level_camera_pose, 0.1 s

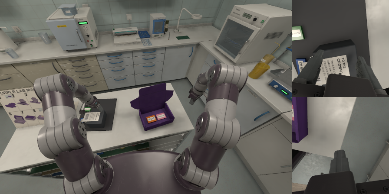R 331 638 470, 0 100 1, 78 -1 62, 0. L -366 689 453, 4 99 14, 94 0 -33, 69. Base. Camera 820, 0 77 63, 100 0 0
R583660367500600501578499562000 L408672363504599514594500467069 B500500500

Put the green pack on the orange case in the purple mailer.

R583660367500600501579499562000 L395673366502599514597501477069
